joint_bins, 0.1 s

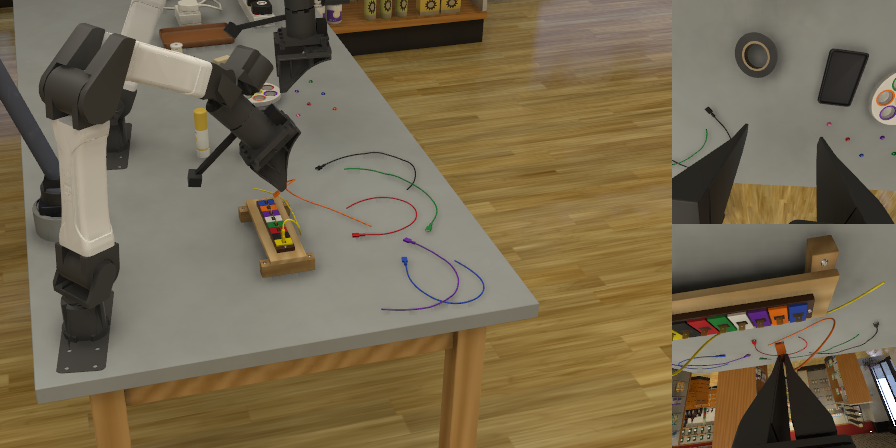R joints 46 6 113 25 111 26, 368 -45 85, 64 14 -75, -23 97 -1, 4. L joints 0 22 76 79 90 0, 398 297 128, 4 -1 -100, 0 100 -1, 75. Camera 283 -1601 960, 10 85 -52, 99 -12 0

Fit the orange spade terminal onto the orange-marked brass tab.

128 128 129 126 129 132 7 128 128 128 128 128 128 255
